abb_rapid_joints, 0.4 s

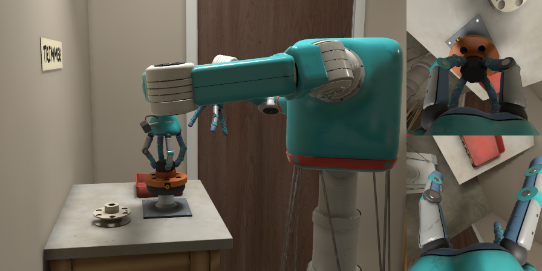R joints 45 49 -30 124 -112 93 -70, 432 -181 168, 29 32 -90, 72 -70 -1, 126, tips 0 -73 123, 96 0 108, 0 73 123, -97 0 108. L joints 72 48 -66 107 -95 92 107, 429 168 122, -1 0 -100, 81 58 -1, 41, tips 0 27 122, 28 0 122, 0 -28 123, -27 0 123. Torso joints 514. Base. Camera 19 1260 388, 27 -95 -16, -96 -27 0
T_ROB_R: MoveAbsJ [45.0,49.0,-30.0,123.9,-111.8,93.4,-70.0], vmax, fine, tool0;
T_ROB_R: g_MoveTo 126.1;
T_ROB_R: Set_thumb [0.0,-72.6,123.4];
T_ROB_R: Set_index [96.5,0.0,108.3];
T_ROB_R: Set_middle [0.0,72.6,123.4];
T_ROB_R: Set_ring [-96.5,0.0,108.3];
T_ROB_L: MoveAbsJ [72.0,48.1,-65.9,106.6,-95.4,91.8,107.0], vmax, fine, tool0;
T_ROB_L: g_MoveTo 41.3;
T_ROB_L: Set_thumb [0.0,26.7,122.3];
T_ROB_L: Set_index [27.5,0.0,122.5];
T_ROB_L: Set_middle [0.0,-28.0,123.1];
T_ROB_L: Set_ring [-27.3,0.0,122.6];
Set_torso [513.8];
Set_base [0.0,0.0,0.0];

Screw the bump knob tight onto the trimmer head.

T_ROB_R: MoveAbsJ [45.0,48.9,-30.0,124.0,-111.8,93.5,-69.9], vmax, fine, tool0;
T_ROB_R: Set_thumb [0.0,-71.9,123.1];
T_ROB_R: Set_index [95.5,0.0,108.7];
T_ROB_R: Set_middle [0.0,72.5,123.4];
T_ROB_R: Set_ring [-96.6,0.0,108.6];
T_ROB_L: MoveAbsJ [73.1,48.5,-67.2,106.7,-94.8,91.0,58.8], vmax, fine, tool0;
T_ROB_L: g_MoveTo 25.5;
T_ROB_L: Set_thumb [0.0,10.6,114.9];
T_ROB_L: Set_index [5.0,0.0,112.0];
T_ROB_L: Set_middle [0.0,-2.6,110.6];
T_ROB_L: Set_ring [-4.0,0.0,111.2];
Set_base [0.1,0.0,0.0];
